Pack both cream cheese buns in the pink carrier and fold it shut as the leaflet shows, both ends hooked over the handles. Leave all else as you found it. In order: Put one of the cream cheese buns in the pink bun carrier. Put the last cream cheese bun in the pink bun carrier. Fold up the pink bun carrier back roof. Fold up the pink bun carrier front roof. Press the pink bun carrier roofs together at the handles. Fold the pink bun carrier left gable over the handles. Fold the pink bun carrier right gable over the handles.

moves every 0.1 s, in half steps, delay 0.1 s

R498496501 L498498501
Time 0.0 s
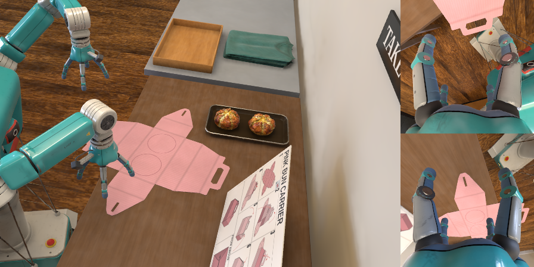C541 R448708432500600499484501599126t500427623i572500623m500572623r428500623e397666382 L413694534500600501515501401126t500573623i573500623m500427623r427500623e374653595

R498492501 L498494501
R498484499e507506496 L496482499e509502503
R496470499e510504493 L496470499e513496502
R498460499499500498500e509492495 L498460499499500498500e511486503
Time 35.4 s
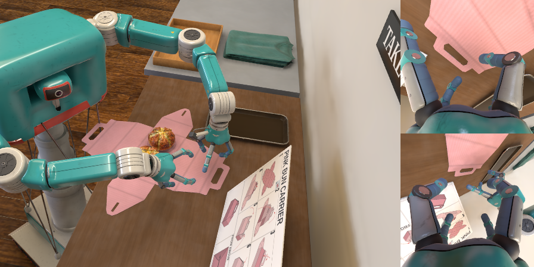C541 R504711445562558553544419538092t500447623i553500623m500553623r447500623e399684412 L532731478499600500407500537040t500531614i596500608m500477611r404500608e503665544

R542512523508504491500 L547548482t500493498
R520504513503502495500 L523524493t500495499
L506502500t500495499m500501500
R498496501 L501496502m500501499
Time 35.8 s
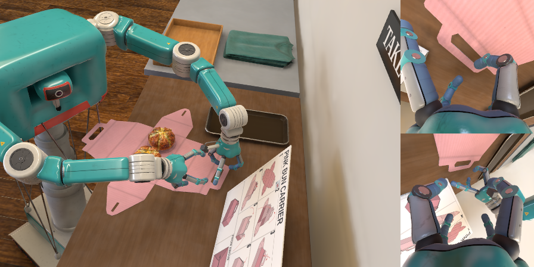C541 R511713448565553554541415534092t500447623i553500623m500553623r447500623e403685418 L538737475500600500407500538031t500524611i596500608m500479611r404500608e499670536

R498498501500500500500 Lt500496499i498500502m500504498r501500501
Lt500500499i499500500m500501500r501500500
Lt500499499i498500501m500504499r501500501
Lt500500501i501500499m500498501r499500499
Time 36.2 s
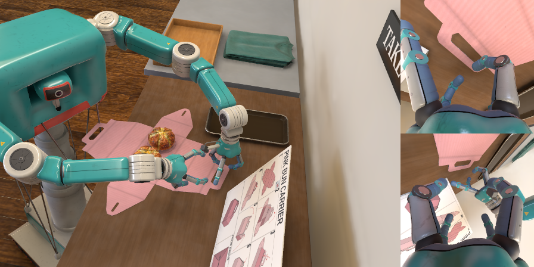C541 R511713448565553554541415534092t500447623i553500623m500553623r447500623e403685418 L539737476500600499407500538026t500521610i595500610m500481610r405500610e499670536

Lm500498501
L498496501i503500497
Li503500497
hold
Li502500498
hold
R498500501501500498500 L499500502
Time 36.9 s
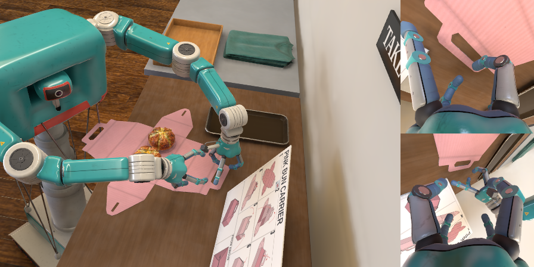C541 R510713448565553554541415534092t500447623i553500623m500553623r447500623e403685418 L539737476500600499407500537027t500520611i593500611m500480611r405500610e499670536

R497520503506500492500 L501516502i502500498
R495544506512498486500e488544508 L504534499
R495554506516498483500 L503538497i502500498
R495554506516498483500 L500532500i502500498
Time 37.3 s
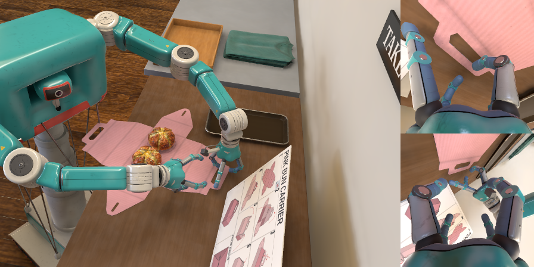C541 R510719449568545558534411529092t500447623i553500623m500553623r447500623e402690419 L539742475500600499407500537027t500520611i592500612m500480611r405500610e498672534

R494554508514498483500 L499524502502500499500i502500498
R496550507514498483500 L499518502i502500498
R497530505509500489500 L498508501500500500500
R497510503
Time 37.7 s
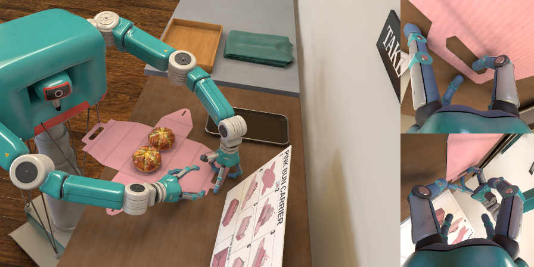C541 R510731450572529563523404519092t500447623i553500623m500553623r447500623e400702427 L539748475500600500407500538027t500520611i591500613m500480611r405500610e496676531

Li504500496
Li505500496
Li506500495
L500502500i506500495
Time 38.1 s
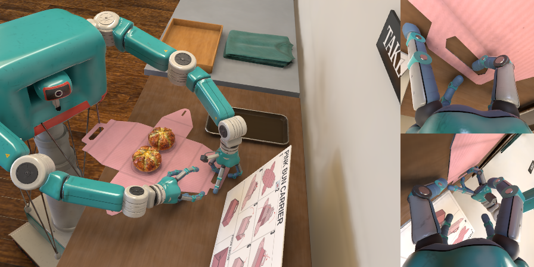C541 R509731450572529563522404519092t500447623i553500623m500553623r447500623e400702427 L539748475500600500407500538027t500520611i593500611m500480611r405500610e496676531

L500504500
L498504501i501500499
hold
hold
Lt500496501m500504501r499500499
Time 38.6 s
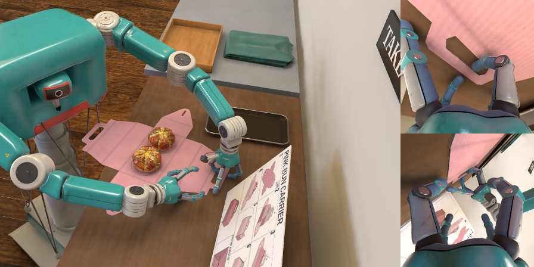C541 R509731450572529563522404519092t500447623i553500623m500553623r447500623e400702427 L539748475500600500407500538026t500520610i596500609m500480610r405500610e496677531

R501496502
Lt500496501m500504501
L499504502t500497501m500504501
Lt500497501m500504501
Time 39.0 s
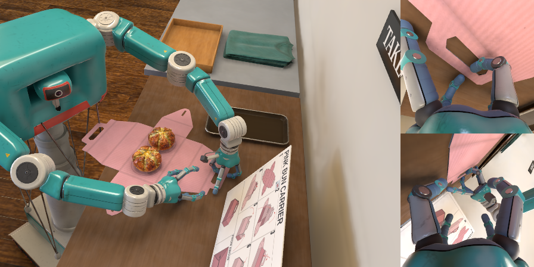C541 R509731450572529563522404519092t500447623i553500623m500553623r447500623e400702427 L539748475500600500407500538018t500515611i596500609m500484611r405500610e496677531

Lt500496501m500504501
Lt500501500m500505500
Lt500500499m500502499
Lt500498498i497500502m500505497r501500501
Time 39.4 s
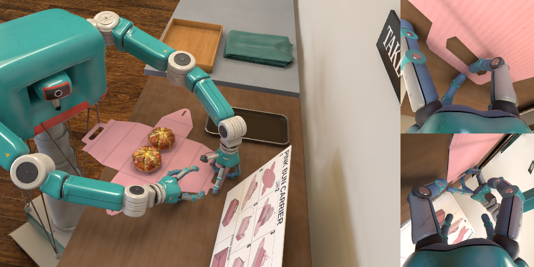C541 R509731450572529563522404519092t500447623i553500623m500553623r447500623e400702427 L539748475500600500407500538013t500514611i596500609m500487611r405500610e496677531

Lt500496498i495500504r504500503
L499500502499500498500i495500504r505500504
L499494502499500496500t500497499i495500504r506500505
L497490503496500495500i495500504
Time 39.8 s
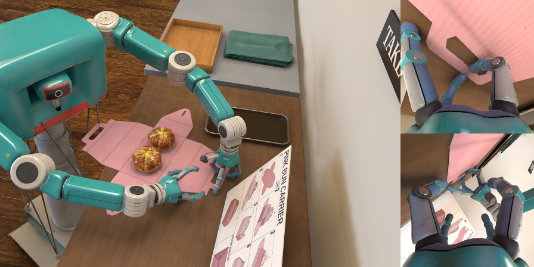C541 R510731450572529563522404519092t500447623i553500623m500553623r447500623e400702427 L539748475502600500407502538013t500514611i591500612m500487611r407500612e497676532

L497486503496500493500t500497498i495500504m500505497r505500504
L497482503495500491500i494500504r504500503
L496476501494500487500
R499498502 L496474501493500485500i496500503r502500501
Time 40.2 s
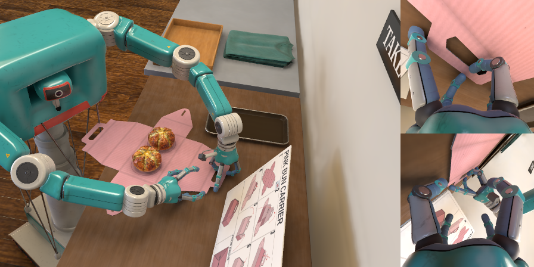C541 R510731450572529563522404519092t500447623i553500623m500553623r447500623e400702427 L539745475509600496408509538013t500513611i585500617m500487611r412500616e500673539

R500498506 L495472504493500483500i496500502
R502496514 L495472504492500481500i497500501r502500501
R507496525 L493472504492500479500i499500500m500506496r504500502
R512496534 L491472505492500481500i497500501r505500503e509470531
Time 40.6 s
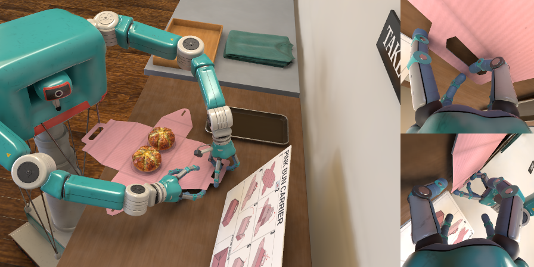C541 R510731452572529563522404519092t500447623i553500623m500553623r447500623e401702428 L539740476520598491410522537013t500514611i583500618m500487611r414500617e503669545

R513496538 L491470505492500481500t500497499m500505497
R510496533 L492476502493500485500i498500501
R505498515 Lt500498499i499500501m500504497
Li501500500r499500499
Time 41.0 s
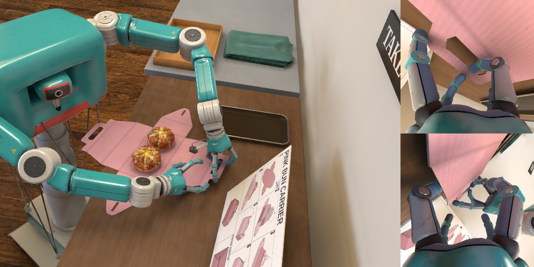C541 R513731459572529563522404519092t500447623i553500623m500553623r447500623e404701433 L538736476532594486413535535013t500513611i583500618m500487611r419500619e505663551

R498496501 Lr498500499
Li501500499r497500498
hold
L498496501t500499500m500502499r500500499
L500494500t500501500i500500501m500501500r501500501
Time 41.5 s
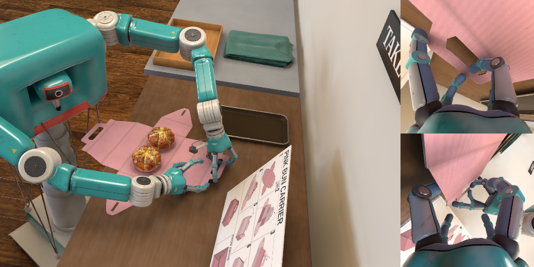C541 R513731459572529563522404519092t500447623i553500623m500553623r447500623e403701433 L538736476532594487413534535013t500513611i584500617m500487611r416500618e505663551

L501484502t500502500i500500501m500498500
L499466502499500498500t500503500m500496500r501500501
L493456506502502499500t500507500i503500497m500491500r496500497
L489454514503504503500i508500494r491500494
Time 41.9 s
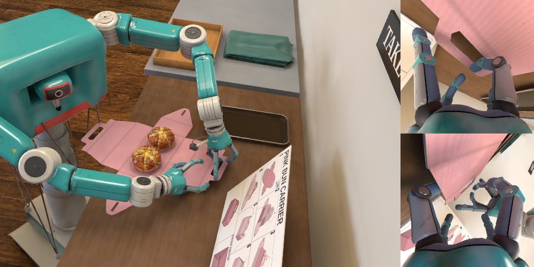C541 R513731459572529563522404519093t500447623i553500623m500553623r447500623e403701432 L538731476532594487413535536017t500516611i584500618m500485611r417500618e505662551

L480462531504508507500i508500494r489500493
L466472554508516512500r492500494
L456478570511522517500i505500496r496500496
L450482578512524519500r497500497
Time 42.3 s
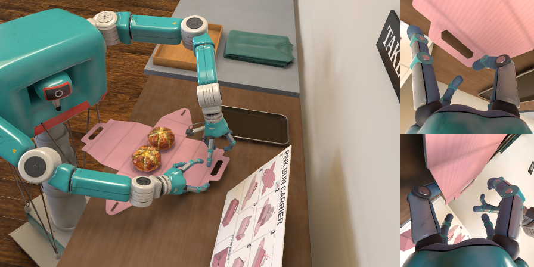C541 R513731459572529563522404519093t500447623i553500623m500553623r447500623e403701433 L531724487522597489415525547029t500521611i589500615m500479611r407500612e506655562

L447486581512526519500
Rt500501501 L447488581510526520500r498500498
L448492576508526519500i503500497
L448496572502526514500r496500496
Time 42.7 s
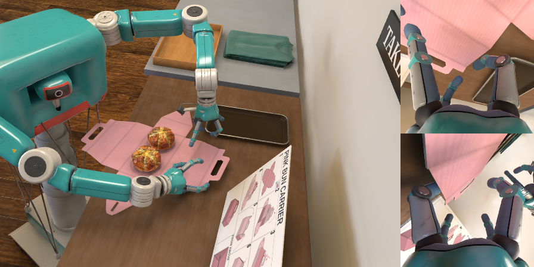C541 R513731459572529563522404519093t500447624i553500623m500553623r447500623e403701433 L519722504507600494424509564029t500522611i590500614m500479611r409500613e505652577

L449500567497526511500i504500497e485486567
L449504565493526511500
L449506561488526508500i503500498
L448512557483524505500i503500497
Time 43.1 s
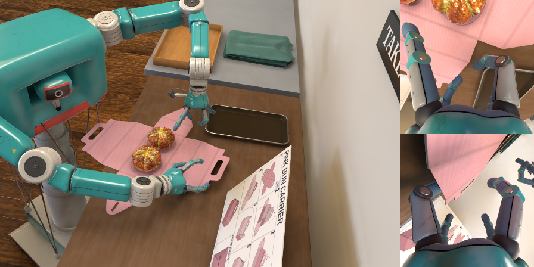C541 R513731459572529563522404519092t500447624i553500623m500553623r447500623e403701433 L510723516498599489435507576029t500522611i592500612m500479611r408500612e502650589

Rt500501499 L450514555478524504500i503500497
L449516553476524505500
L449516553476526505500
L450516555476526505500
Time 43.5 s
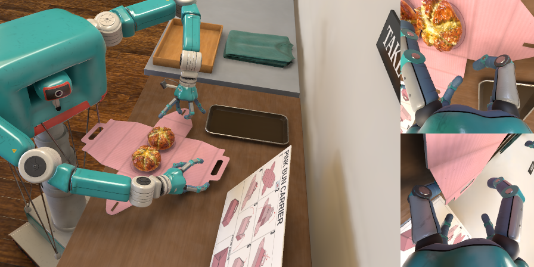C541 R513731459572529563522404519092t500447623i553500623m500553623r447500623e403701433 L498727528491596474450518585029t500522611i595500609m500479611r408500612e494649607

L462512541482518503500
L481504520492508500500
hold
hold
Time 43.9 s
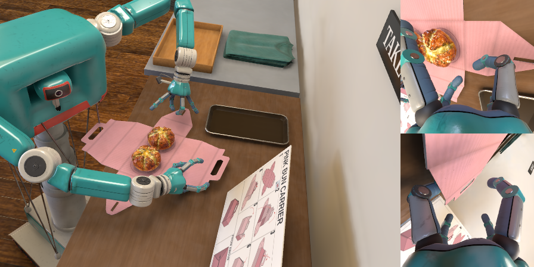C541 R513731459572529563522404519092t500447623i553500623m500553623r447500623e403701433 L492729534487593465459527587029t500522611i596500609m500479611r408500612e487647617

hold
Rt500500501
hold
L500500500
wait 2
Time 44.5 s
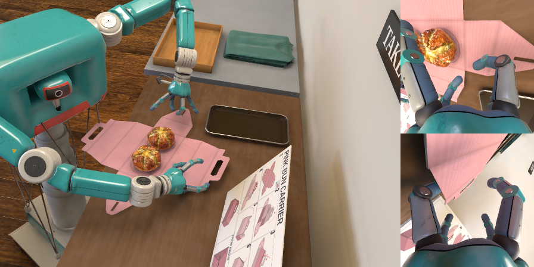C541 R513731459572529563522404519093t500447624i553500623m500553623r447500623e403701433 L492729534486593466459526587029t500522611i596500609m500479611r408500612e487647617

Rt500501500 L498496501498502501500
hold
L498498501500500500500r497500497
Rt500501499 Lt500506505i497500502m500494505r500500499
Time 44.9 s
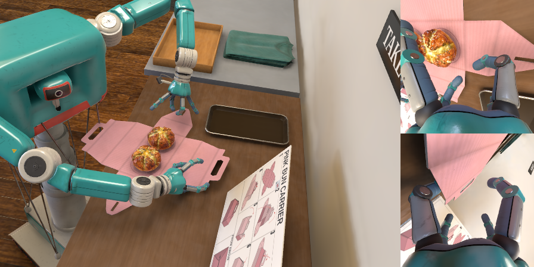C541 R513731459572529563522404519093t500447624i553500623m500553623r447500623e403701433 L492729534486593465459527587029t500522611i596500609m500479611r408500612e487647617

Lt500517511i490500508m500478513r507500505
Lt500536513i482500511m500465513r514500508
Lt500540508i481500512m500460507r516500508
Lt500532501i485500508m500471501r511500505
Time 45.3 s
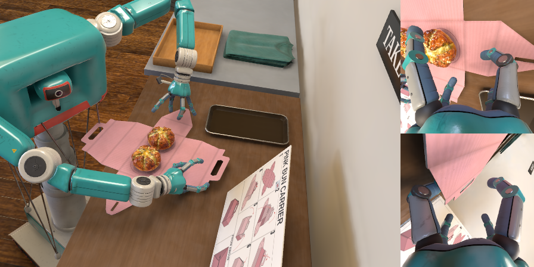C541 R513731459572529563522404519092t500447623i553500623m500553623r447500623e403701433 L492729534486593465459527587080t500547625i584500617m500453625r420500621e487647617

Lt500518498i492500504m500480498r504500501
Lt500508498r499500499
Rt500500501 Lr497500498
L498500501r496500497
L494514500r496500497
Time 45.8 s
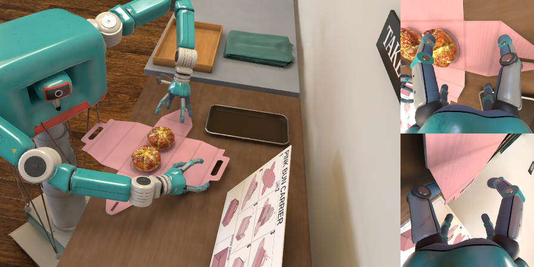C541 R513731459572529563522404519093t500447623i553500623m500553623r447500623e403701433 L492729534486593465459527587126t500572623i573500623m500427623r431500626e487647617

Rt500501500 L489530499r496500497
L491536498r496500497
L496534499r496500497
Rt500501500 L498530501r496500497
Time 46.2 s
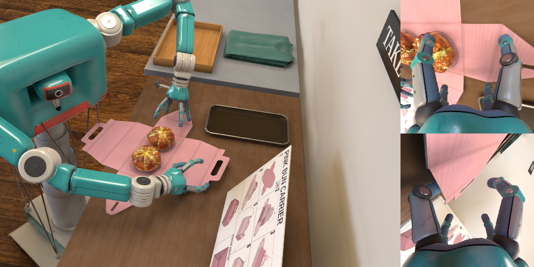C541 R513731459572529563522404519093t500447623i553500623m500553623r447500623e403701433 L491736534486593465459526587126t500573623i573500623m500427623r431500626e489651615

L499524502r496500497
R500494500 L498520501r496500497
R501486502 L499518502r495500496
R503466503501500498500 L499518502r494500495
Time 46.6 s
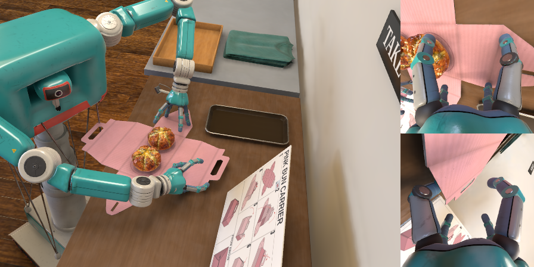C541 R513730459572529563522404519093t500447623i553500623m500553623r447500623e403700432 L491740533486593466460526588126t500574623i573500623m500427623r431500626e491652613

R504448505499498496500 Lr495500494
R497438511489496499500t500502500 L499518504r495500494
R487434520481494499500e487476450 Lt500498501r495500496
R477438528476492497500e485468444 Lr495500498
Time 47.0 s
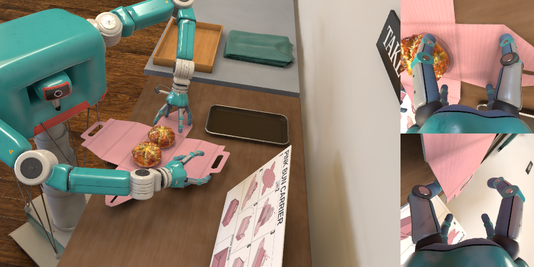C541 R513721460572530563521405522093t500447623i553500623m500553623r447500623e402699428 L491740533486594468459524588126t500574623i573500623m500427623r429500622e491653613

R470442532472490496500e486462448 Lr498500501
R462448534472488496500e488460452 Lr501500503
R456452534474488495500
R452460533475486495500 Lr503500503
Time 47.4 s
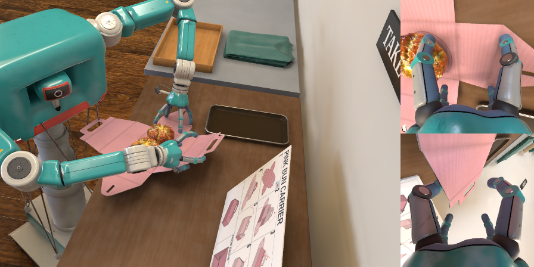C541 R506709466569540561515410542092t500447623i553500623m500553623r447500623e399691417 L491740533485594468459523588126t500573623i573500623m500427623r425500621e491653613

R450464534477484494500
R448470534479482494500 Lr503500502
R445476533481482493500 Lr503500502
R442482530483482493500 Lt500498501r504500502
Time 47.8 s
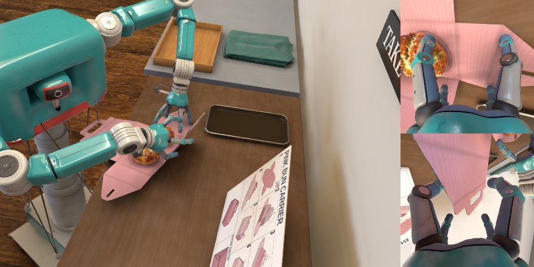C541 R494702473563548561504420559092t500447623i553500623m500553623r447500623e395684407 L491740533486594468459524588126t500573623i573500623m500427623r425500623e491653613

R440488529487480491500
R438494529489480491500 Lr504500501
R439500527491482490500t500501500 Lr505500501
R440506524494482493500e473504479
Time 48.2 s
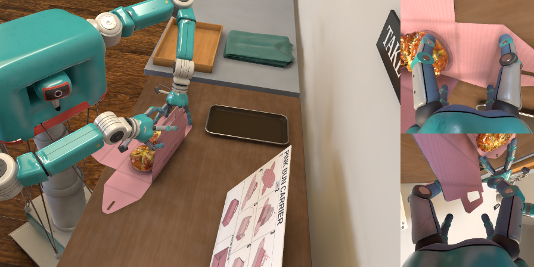C541 R480700479558550564489426567092t500448623i553500623m500553623r447500623e390683402 L491740533486594468459524588126t500573623i573500623m500427623r426500623e491653613

R440514522497482497500
R443526517501482498500 Lt500498500m500500499r506500502
R453530512503482497500
R491508498504488499500t500499500 Lm500496498
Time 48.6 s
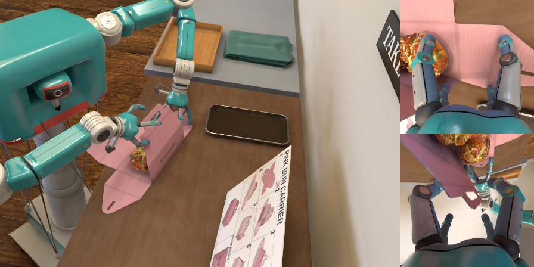C541 R467704483551548571477428565090t500449623i553500623m500553623r447500623e384688399 L490740533486594468460524588126t500572623i573500623m500431625r426500622e491653613

R531480486502494501500t500497500 Lm500494497r506500502
R562472475503500503500 Lm500493497r506500503
R578478468504502505500t500497500 Lr507500503
R583490465504504507500t500498500 Lm500499500
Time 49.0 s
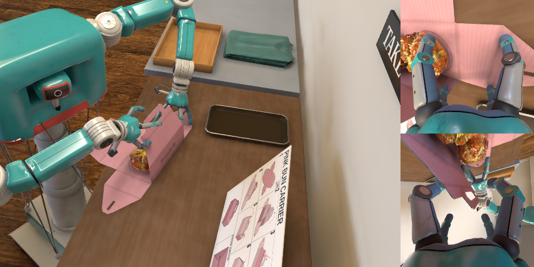C541 R472702481548547574475426563092t500448623i553500623m500553623r447500623e387687401 L491740533486594468459524588126t500573622i573500623m500427623r426500622e491653613

R580500459507506508500 Lm500501501
R566506449507508510500 Lt500498501m500502501
R547508440509508510500 Lt500498502
R510506436512508511500t500501500e488504489
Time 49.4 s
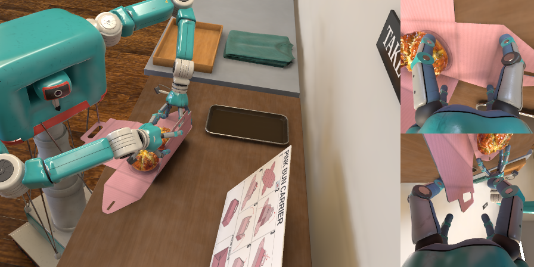C541 R488702471548547575482422560093t500446623i553500623m500553623r447500623e395687409 L491740533487594468459524588126t500573622i573500623m500426623r427500623e491653613

R471506440514510512500e460512464
R432502454517510514500e430522446
R407500474520508513500e409530442
R397504489523508514500 Lt500497501r507500503
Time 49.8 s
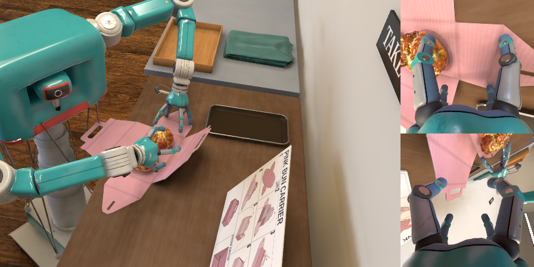C541 R481703458549542577495414551093t500447623i553500623m500553623r447500623e382691400 L491740533487594468459524588126t500573623i573500623m500427623r427500623e491653613

R398510501525508515500
R401518519527506515500
R405524533527504515500e414542486
R406528543529504514500e417542494
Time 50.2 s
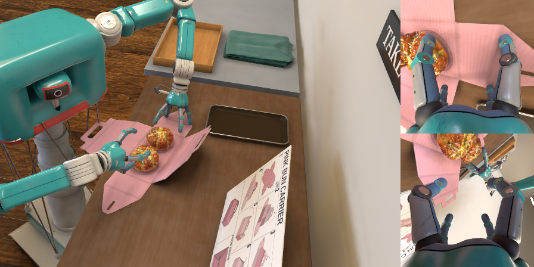C541 R458706460549532581507406533093t500447623i553500623m500553623r447500623e362700393 L491740533487594468459524588126t500573623i573500623m500427623r427500623e491653613

R407532547529504514500 Lr507500502
R408534548530506516500
R408534548530506516500
R406534547529504514500e407544526
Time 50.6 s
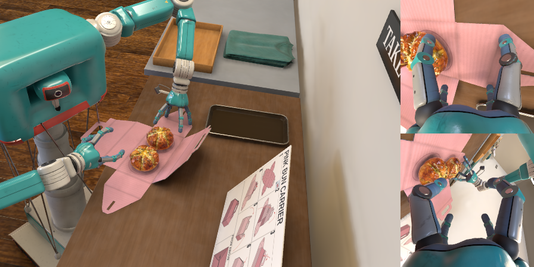C541 R438712469550519584519402511093t500447623i553500623m500553623r447500623e343710395 L491740533487594468459524588126t500573623i573500623m500427623r427500623e491653613

R413530543529504512500e411538529
R446516529517502509500e444524521
R483504511e482510510 Lt500497500
Re499502502
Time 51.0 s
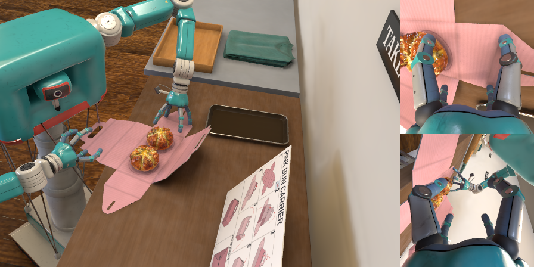C541 R423717476552509585526404494093t500447623i553500623m500553623r447500623e330715399 L491740533486594468459524588126t500573623i573500623m500427623r427500623e491653613

hold
Lr507500503
R502498501500500500500 Lt500497502
R504500501
R507500502
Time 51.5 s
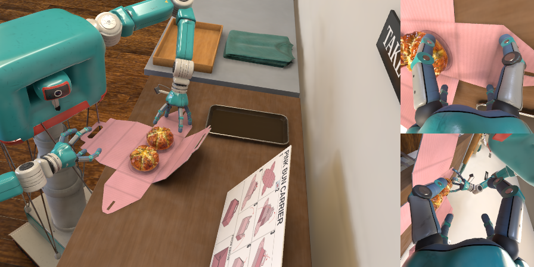C541 R423717477551509585526404494093t500447623i553500623m500553623r447500623e330715400 L491740533487594468459525588126t500573623i573500623m500427623r427500623e491653613

hold
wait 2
Rt500499500i502500500m500502500r498500500 Lr507500502
Rt500486499i514500499m500514499r486500499
Rt500467492i533500492m500533492r467500492
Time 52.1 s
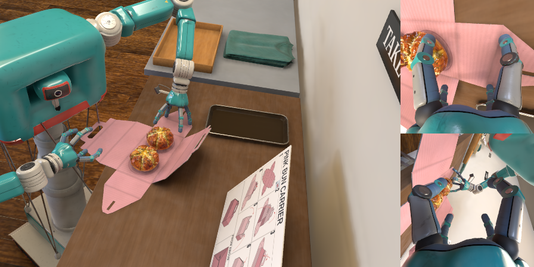C541 R423717477551509585526404494094t500446623i554500623m500554623r446500623e331715400 L491740533487594468459524588126t500573623i573500623m500427623r428500623e491653613

Rt500458482i541500484m500541484r459500484
Rt500465480i536500480m500536480r464500480
Ri523500481m500523481r477500481
Rt500490490i512500488m500512488r488500488
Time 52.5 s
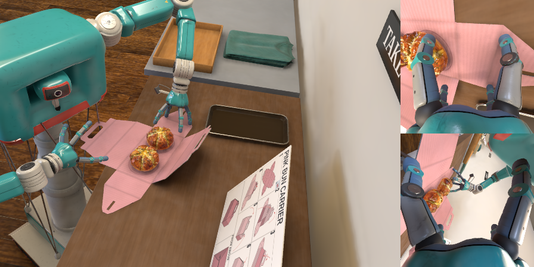C541 R423717477551509585526404494126t500401606i597500608m500597608r403500608e331715400 L491740533487594468459524588126t500573623i573500623m500427623r427500623e491653613

hold
hold
R500524534
R496550564e512532526
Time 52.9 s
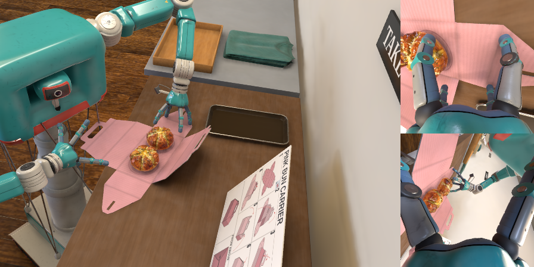C541 R423717477551509585526404494126t500396600i603500601m500603601r397500601e331715400 L491740533487594468459524588126t500573623i573500623m500427623r427500623e491653613

R497562561e508538535
R502560541e501538537
R510546541e512532532
R517526549e531520520
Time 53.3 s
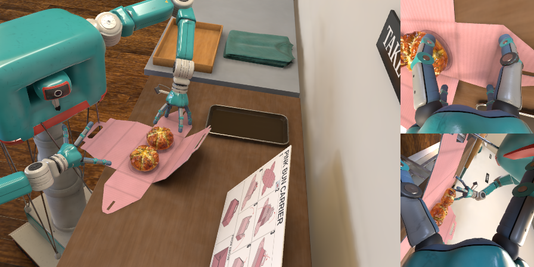C541 R423731489551509585526404494126t500396600i604500601m500604601r396500601e333725409 L491740533487594468459524588126t500573623i573500623m500427623r427500623e491653613

R522496546500502506500e552494493
R521472535500504513500
R520450517501504516500e566450455 Lt500497502
R518436503503504518500e539472478 Lr506500503
